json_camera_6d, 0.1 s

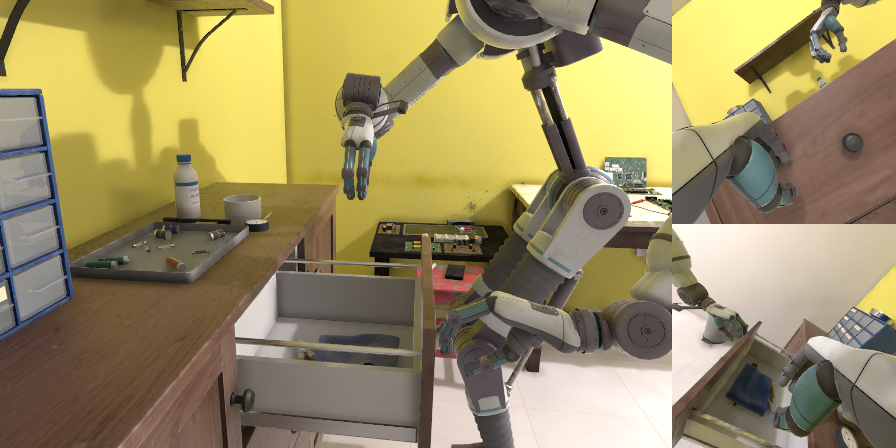R 52 -74 1079, -1 99 12, -23 12 -97, 35, tips 21 30 153, 30 86 155, 6 86 155. L 201 207 802, -70 65 29, 70 71 7, 35, tips 21 -30 153, 30 -86 155, 6 -86 154. Camera 520, -1 -97 -26
{"right": {"position": [0.052, -0.074, 1.079], "rotation": [0.974, 0.037, -0.223, -0.226, 0.116, -0.967], "gripper": 0.035, "thumb": [0.021, 0.030, 0.153], "index": [0.030, 0.086, 0.155], "middle": [0.006, 0.086, 0.155]}, "left": {"position": [0.201, 0.207, 0.802], "rotation": [0.166, -0.250, 0.954, 0.697, 0.714, 0.066], "gripper": 0.035, "thumb": [0.021, -0.030, 0.153], "index": [0.030, -0.086, 0.155], "middle": [0.006, -0.086, 0.154]}}

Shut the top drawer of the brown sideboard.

{"right": {"position": [0.052, -0.074, 1.079], "rotation": [0.974, 0.037, -0.222, -0.225, 0.116, -0.967], "gripper": 0.036, "thumb": [0.021, 0.030, 0.153], "index": [0.030, 0.087, 0.154], "middle": [0.006, 0.086, 0.154]}, "left": {"position": [0.193, 0.207, 0.803], "rotation": [0.165, -0.250, 0.954, 0.697, 0.714, 0.066], "gripper": 0.035, "thumb": [0.021, -0.030, 0.153], "index": [0.030, -0.086, 0.155], "middle": [0.006, -0.085, 0.154]}}
